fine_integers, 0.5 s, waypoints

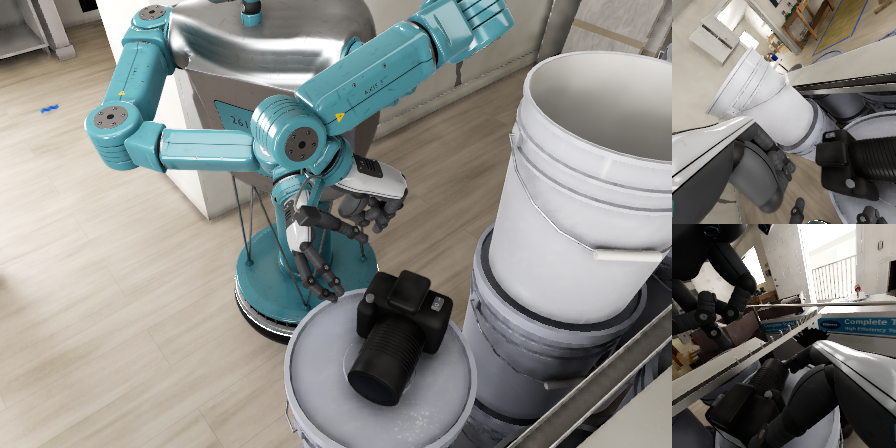R 457 308 871, -2 83 -55, 100 -1 -6, 96, tips 15 -12 123, 21 102 125, 4 106 125. L 451 347 965, -16 -3 -99, 59 -80 -7, 0, tips 21 -44 80, 17 -48 125, 6 -43 74. Camera 956 490 1475, -66 -27 -70, -38 93 0
45727,30784,87108,-16512,-15765,-8244,9600,1529,-1242,12264,2123,10211,12537,419,10617,12523,45113,34711,96495,-29495,-9771,2426,0,2061,-4387,8028,1715,-4791,12457,588,-4330,7442

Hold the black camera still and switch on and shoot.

45760,30696,87280,-16509,-15763,-8226,9600,1592,-1319,12234,2086,10643,12420,439,10566,12519,45147,34729,96488,-29489,-9767,2426,0,2057,-4398,8021,1726,-4851,12420,590,-4329,7431
